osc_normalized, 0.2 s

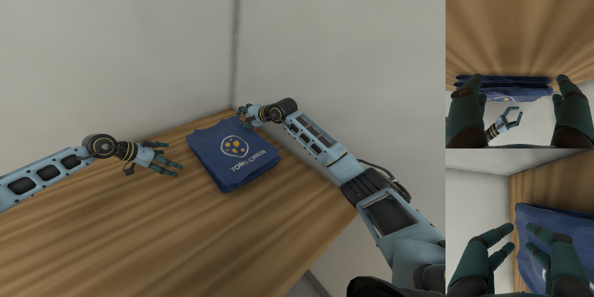R 703 -185 122, 73 36 -59, -53 -26 -81, 18, tips 18 -17 131, 19 17 131, -19 17 131, -19 -17 131. L 551 132 71, 31 -64 -70, 90 44 -1, 112, tips 19 66 131, 19 -66 131, -19 -66 131, -19 66 131. Base. Camera 134 -11 526, 69 -10 -71, -14 -99 0

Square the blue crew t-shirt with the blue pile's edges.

[-0.010, -0.003, 0.003, 0.000, 0.000, 0.000, 0.68, 0.000, 0.000, 0.000, 0.000, 0.000, 0.000, 0.000, 0.000, 0.000, 0.000, 0.000, 0.000, -0.005, -0.002, 0.002, 0.000, 0.000, 0.000, -1.00, 0.000, 0.000, 0.000, 0.000, 0.000, 0.000, 0.000, 0.000, 0.000, 0.000, 0.000, 0.000, 0.000, 0.000, 0.000]
